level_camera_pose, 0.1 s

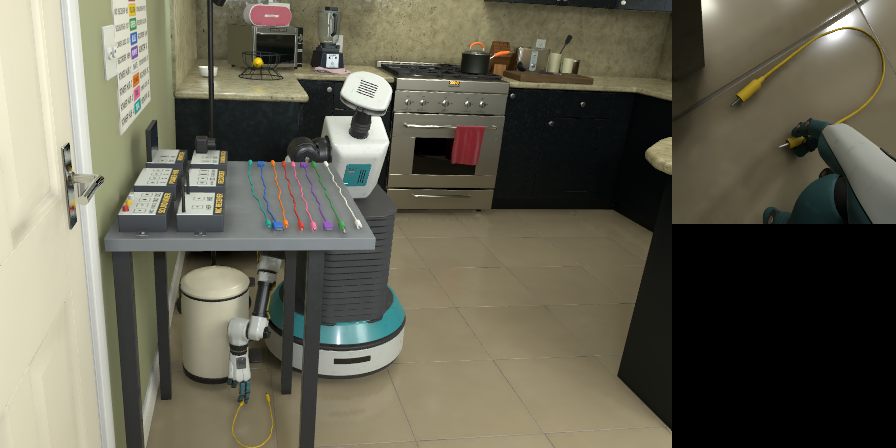R -276 1294 1844, -27 87 42, 34 49 -80, 76, tips 15 26 124, 23 124 114, 4 111 125, -10 40 66, -22 39 59. Base. Camera 1338, 2 34 94, 100 -6 0
R431824711473587542534549420076t500500500i500500500m500500500r500500500l500500500 B500500500

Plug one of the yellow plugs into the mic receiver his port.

R431824711474587543534550420078i499499501m501505499l501500499
